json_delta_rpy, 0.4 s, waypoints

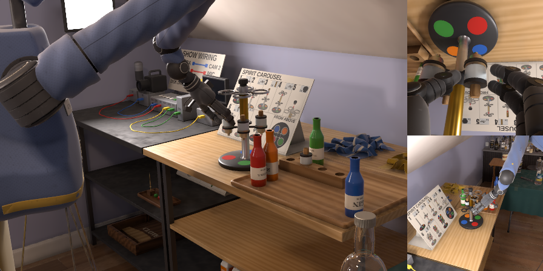R 685 230 166, 63 17 -76, -25 97 2, 46, tips 0 -35 177, 15 34 178, -15 34 178. Base. Camera 169 -1652 663, 22 94 -27, 97 -24 -6

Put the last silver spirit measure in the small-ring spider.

{"arm": {"position": {"x": -79.1, "y": -20.0, "z": 30.0}, "rotation": {"roll": -0.6, "pitch": -1.6, "yaw": 0.2}, "thumb": {"thumb_x": 0.0, "thumb_y": 0.1, "thumb_z": -0.1}, "index": {"index_x": 0.0, "index_y": 0.1, "index_z": -0.1}, "middle": {"middle_x": 0.0, "middle_y": 0.1, "middle_z": -0.1}}, "base": {"forward": 0.1, "left": 0.0, "turn_left": 0.0}}
